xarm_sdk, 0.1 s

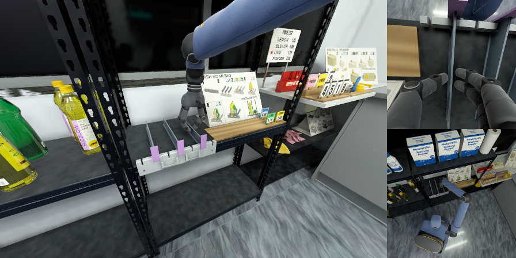R 694 173 46, -3 7 -100, -61 79 7, 15, tips 0 -19 177, 15 18 178, -15 18 178. Base. Head 14 29. Camera 143 21 348, 85 22 -48, 25 -97 0
arm.set_servo_cartesian([694.0, 172.8, 46.2, 175.9, 1.1, -142.3])
arm.set_gripper_position(82)
arm.move_thumb(0.0, -19.3, 176.8)
arm.move_index(15.2, 17.8, 178.0)
arm.move_middle(-15.2, 17.9, 178.0)
base.move(0.0, 0.0, 0.0)
head.move(14.3, 28.6)

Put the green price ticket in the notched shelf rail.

arm.set_servo_cartesian([693.8, 171.7, 86.2, 175.9, 1.0, -142.3])
arm.set_gripper_position(84)
arm.move_thumb(0.0, -19.2, 176.9)
arm.move_index(15.2, 17.7, 178.0)
arm.move_middle(-15.2, 18.1, 177.9)
base.move(0.0, -0.2, 0.0)
